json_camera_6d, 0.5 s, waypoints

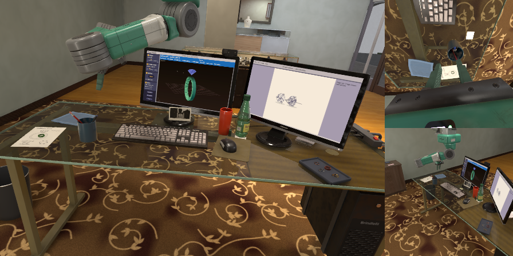R -408 -185 1071, -25 91 34, 19 39 -90, 36. Base. Camera 528, 7 -92 -40
{"arm": {"position": [-0.408, -0.185, 1.071], "rotation": [0.948, 0.160, 0.274, 0.194, 0.394, -0.899], "gripper": 0.036}, "base": [0.000, 0.000, 0.000]}

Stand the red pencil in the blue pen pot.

{"arm": {"position": [-0.404, -0.186, 1.070], "rotation": [0.961, 0.111, 0.255, 0.192, 0.396, -0.898], "gripper": 0.036}, "base": [0.000, 0.000, 0.000]}
